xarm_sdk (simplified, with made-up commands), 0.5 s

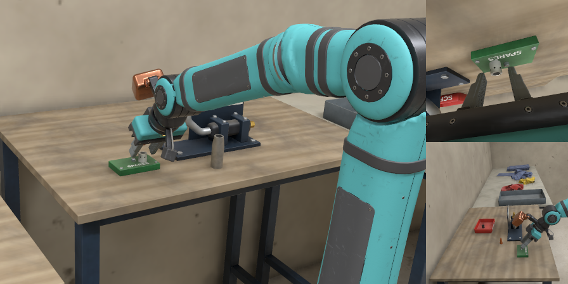R 685 -44 884, 65 -4 -76, 7 100 0, 38. Camera -413 630 1392, 73 -58 -35, -60 -80 7
arm.set_servo_cartesian([685.0, -43.6, 883.8, 179.9, 41.0, 175.9])
arm.set_gripper_position(297)

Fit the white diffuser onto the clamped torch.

arm.set_servo_cartesian([688.6, -43.9, 879.6, 179.9, 41.0, 175.9])
